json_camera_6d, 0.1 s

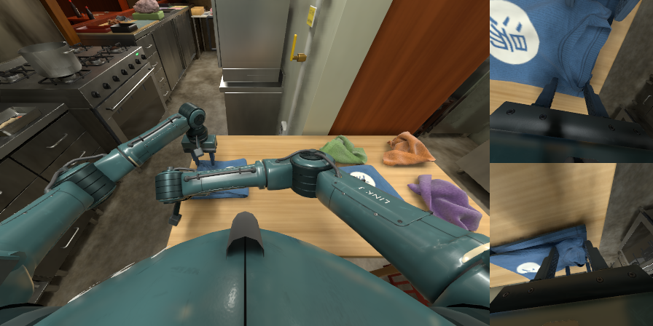R -160 85 561, 0 16 99, -100 0 0, 50. L -156 -4 642, 0 66 75, -100 0 0, 51. Base. Head 0 49. Camera 1316, 0 -66 -75
{"right": {"position": [-0.160, 0.085, 0.561], "rotation": [0.001, 0.987, -0.164, -1.000, 0.001, -0.002], "gripper": 0.050}, "left": {"position": [-0.156, -0.004, 0.642], "rotation": [-0.002, 0.750, -0.662, -1.000, -0.001, 0.002], "gripper": 0.051}, "base": [0.000, 0.000, 0.000], "head": [0.001, 0.851]}

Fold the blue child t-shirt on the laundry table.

{"right": {"position": [-0.159, 0.088, 0.565], "rotation": [0.001, 0.987, -0.164, -1.000, 0.001, -0.002], "gripper": 0.050}, "left": {"position": [-0.156, -0.001, 0.646], "rotation": [-0.002, 0.750, -0.661, -1.000, -0.001, 0.002], "gripper": 0.051}, "base": [0.000, 0.000, 0.000], "head": [0.002, 0.851]}
